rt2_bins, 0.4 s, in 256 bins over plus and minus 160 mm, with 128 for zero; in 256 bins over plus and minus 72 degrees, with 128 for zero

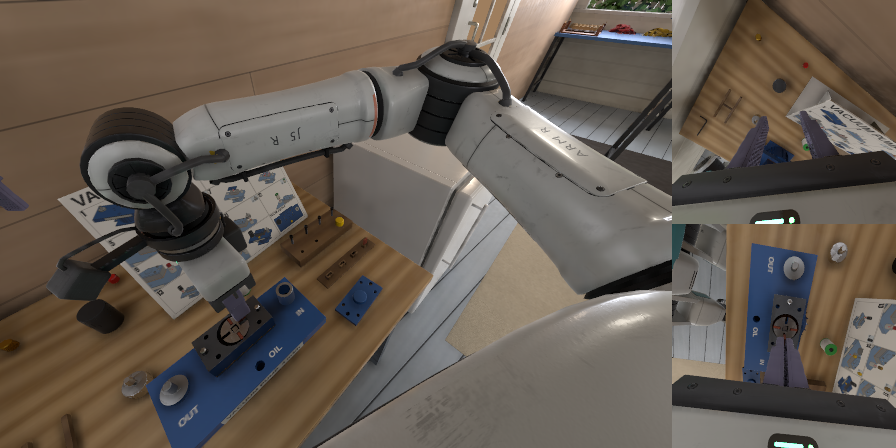R 359 32 952, 0 0 -100, 93 36 0, 3. L 540 282 1087, 0 0 -100, 91 -41 0, 54. Base. Camera 143 -34 1311, 63 -29 -72, -42 -91 0

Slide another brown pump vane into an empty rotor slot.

0 128 128 122 128 128 128 255 128 128 128 128 128 128 146 128 128 128
